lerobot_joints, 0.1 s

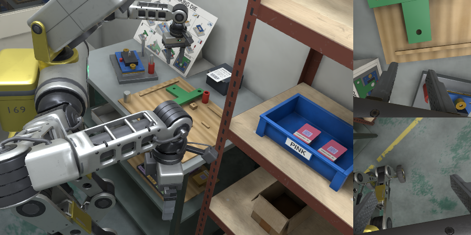R joints 25 120 -9 125 122 -89 25, 275 -375 317, 0 0 -100, 0 -100 0, 110. L joints 66 69 -64 85 81 -93 -67, 450 447 139, -1 0 -100, -99 -17 1, 43. Torso joints 387. Base. Camera 153 -895 985, 19 74 -65, 98 -16 10
{"right_j1.pos": 24.8, "right_j2.pos": 119.8, "right_j3.pos": -9.5, "right_j4.pos": 124.5, "right_j5.pos": 122.1, "right_j6.pos": -88.8, "right_j7.pos": 25.1, "right_grip.pos": 100, "left_j1.pos": 65.6, "left_j2.pos": 68.8, "left_j3.pos": -63.7, "left_j4.pos": 84.5, "left_j5.pos": 81.0, "left_j6.pos": -93.0, "left_j7.pos": -67.0, "left_grip.pos": 39, "t1.pos": 387.4, "forward.pos": 0.0, "left.pos": 0.0, "turn_left.pos": 0.0}

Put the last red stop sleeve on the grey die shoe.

{"right_j1.pos": 24.8, "right_j2.pos": 119.7, "right_j3.pos": -9.5, "right_j4.pos": 124.5, "right_j5.pos": 122.1, "right_j6.pos": -88.8, "right_j7.pos": 25.1, "right_grip.pos": 100, "left_j1.pos": 67.4, "left_j2.pos": 59.3, "left_j3.pos": -64.3, "left_j4.pos": 78.5, "left_j5.pos": 77.6, "left_j6.pos": -94.1, "left_j7.pos": -64.1, "left_grip.pos": 39, "t1.pos": 387.4, "forward.pos": 0.0, "left.pos": 0.0, "turn_left.pos": 0.0}
